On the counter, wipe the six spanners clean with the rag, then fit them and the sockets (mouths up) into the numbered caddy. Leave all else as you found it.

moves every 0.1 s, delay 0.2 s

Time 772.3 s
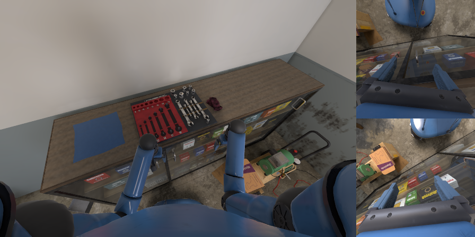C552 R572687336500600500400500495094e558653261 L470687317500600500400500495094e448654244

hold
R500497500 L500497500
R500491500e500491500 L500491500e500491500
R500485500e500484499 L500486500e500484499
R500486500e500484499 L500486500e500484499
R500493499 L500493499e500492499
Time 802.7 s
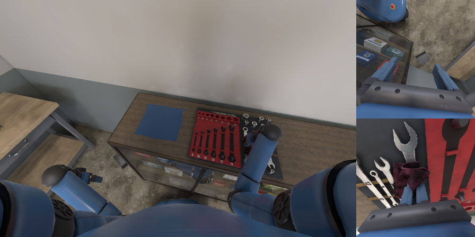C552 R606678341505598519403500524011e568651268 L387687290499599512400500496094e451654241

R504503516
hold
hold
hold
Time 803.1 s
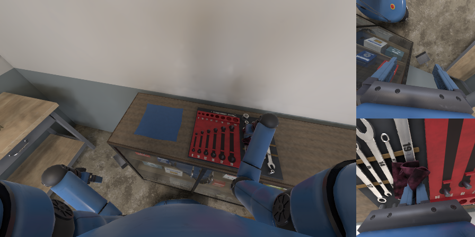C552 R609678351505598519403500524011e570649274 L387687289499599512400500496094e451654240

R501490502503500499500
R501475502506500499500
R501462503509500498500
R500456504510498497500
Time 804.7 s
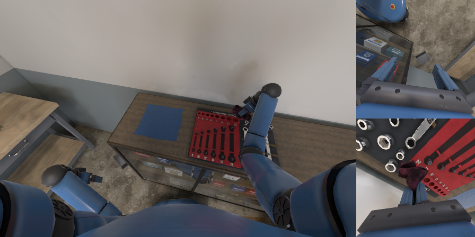C552 R598656383482596520434503425011e580629306 L387687289499599512400500496094e451654241

R492513526497472498500
R494525520498478498500
R497534510500487499500
R499537502
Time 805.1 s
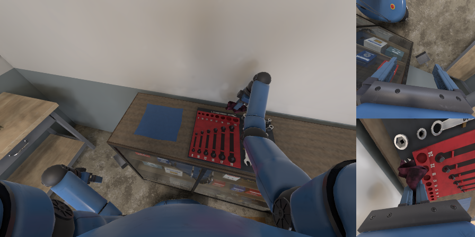C552 R595661395480598505471500404011e580614318 L387687289499599512400500496094e451654240

R501534498
R501527499
R501521499
R500515500
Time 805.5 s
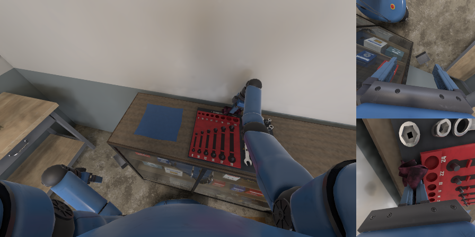C552 R594675397480598504478500402011e580614319 L387687289499599512400500496094e451654240

R500509500
hold
hold
hold
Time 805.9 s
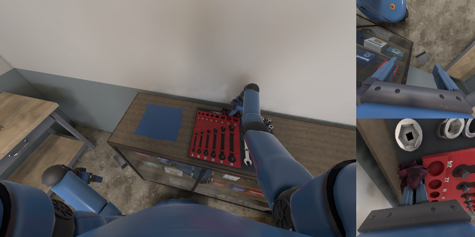C552 R595680398481598505478501402011e581613320 L387687290499599512400500496094e451654241

hold
R488505502
R476505504
R464505507
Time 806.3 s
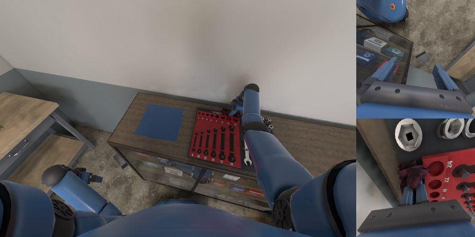C552 R594680398481598505478501402011e579614320 L387687290499599512400500496094e451654241

R457505508
R460505508
R471505505
R494505500
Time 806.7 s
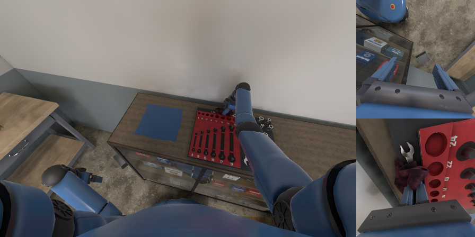C552 R579680401481598505478501402011e571615321 L387687290499599512400500496094e451654241

R516505495
R534505491
R543505489
R540505490
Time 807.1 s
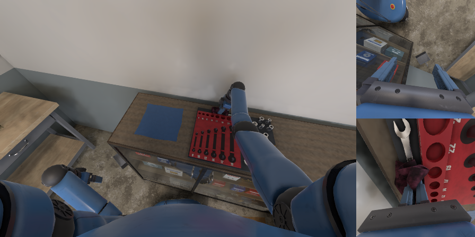C552 R579680401480598505478501402011e574615320 L388687289500599512400500496094e452654241

R529505492
R505505497
R483504502
R466504505
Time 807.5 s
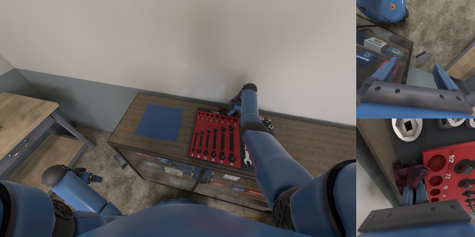C552 R593680398480598505478501402011e579614320 L387687290499599512400500496094e451654241

R457505507
R460505507
R471505505
R494505499
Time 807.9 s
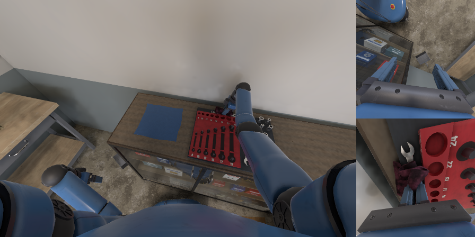C552 R579680401481598505478501402011e571615321 L387687289499599512400500496094e451654241

R516505495
R534505491
R543505489
R540505489
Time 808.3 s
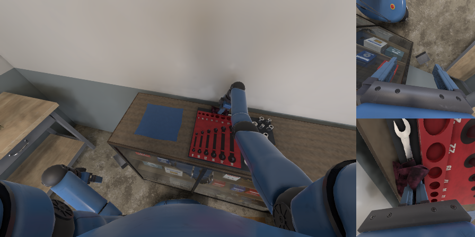C552 R579680401480598505478501402011e574615320 L388687289500599512400500496094e452654241

R531505491
R517504494
hold
hold
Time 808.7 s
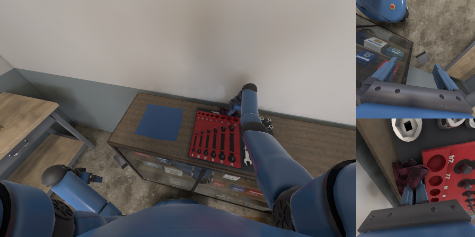C552 R594680398480598506478501402011e580614320 L387687290499599512400500496094e451654241

hold
R501490498
R501474498
R500460500
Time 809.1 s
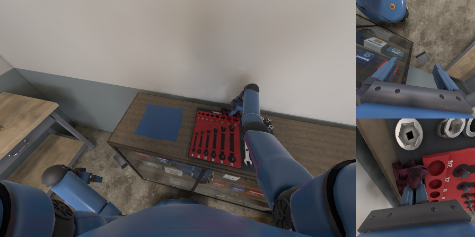C552 R594679397481598505478501402011e580614319 L387687289499599512400500496094e451654241

R501454498500501500500
R510459487500507501500
R521469474501515501500
R531484462502522502500
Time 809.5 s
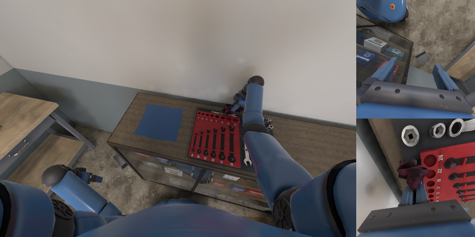C552 R595662396481598506476501403011e581616317 L387687289499599512400500496094e451654240

R538495455503527503500
R542500452504530503500
R542501452504531502500
R541501452504531502500
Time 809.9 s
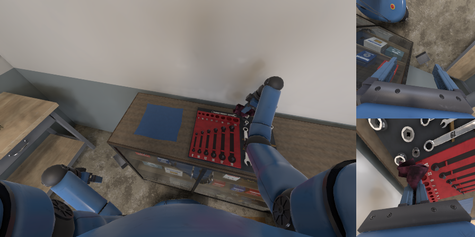C552 R609656380482597516444503417011e586630302 L387687289499599512400500496094e451654240

R540500453504530502500
R540500453503530502500
R541500452503530503500
R542501451502531503500
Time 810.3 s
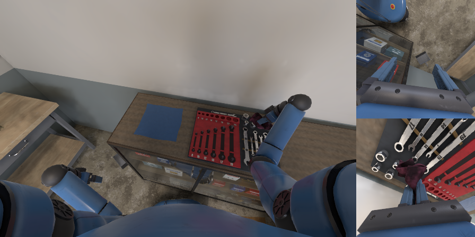C552 R627656359489595530413506451011e589639285 L387687289499599512400500496094e451654240

R542501452502531503500
R542501452503530503500
R540502454502528502500
R533513463499522501500
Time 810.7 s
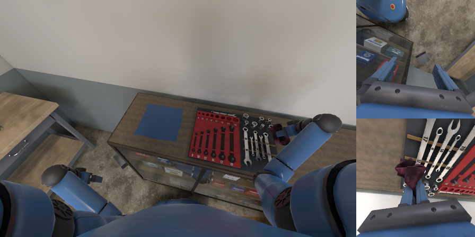C552 R646656337500593536400502494011e591643273 L387687289499599512400500496094e451654240

R527525474496515501500
R519535485493508502500
R513539493492503502500
R509535497493500501500
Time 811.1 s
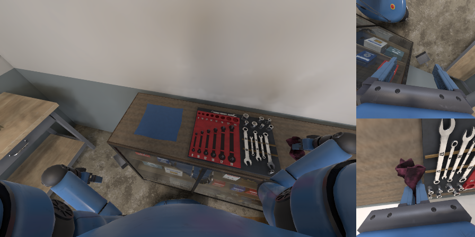C552 R660664323508594533403500523011e593644269 L387687289499599512400500496094e451654241

R507528498495500501500
R504521498
R502516499
R501509499
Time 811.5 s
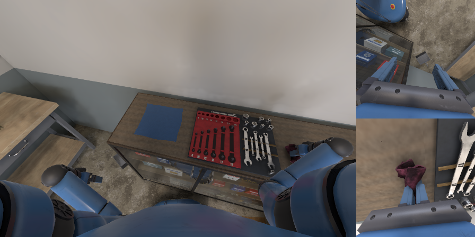C552 R663678321505597524403499523011e593643269 L387687289499599512400500496094e451654240

hold
hold
hold
hold
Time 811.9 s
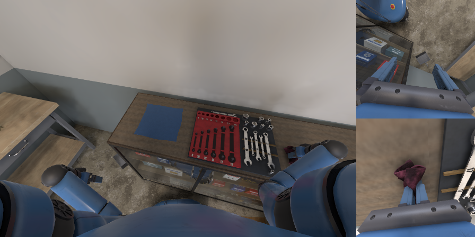C552 R664681321506597524403500523011e593643268 L387687289499599512400500496094e451654240

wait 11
R500500500500501500540
R500500500500501500540
R500500500500501500540
R500500500500500500540
R500500500500500500540
R500500500500501500540
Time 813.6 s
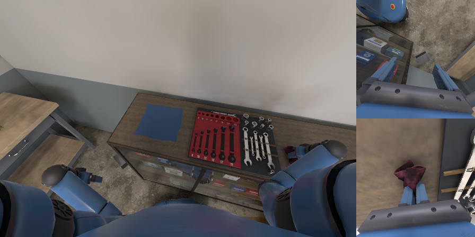C552 R664681321506597524403500524015e593643268 L387687289499599512400500496094e451654240

R500500500500501500528
R500500500500500500500
hold
hold
